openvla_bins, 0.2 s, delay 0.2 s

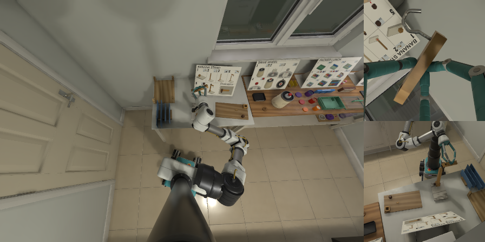R 120 -237 876, -4 -72 69, -35 -64 -69, 9, tips 0 -19 199, 5 5 197, -6 4 198. Base. Camera 1138, 0 -36 -93

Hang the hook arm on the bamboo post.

127 149 137 147 116 144 0 128 128 128 128 128 128 128 128 128 128 128 128
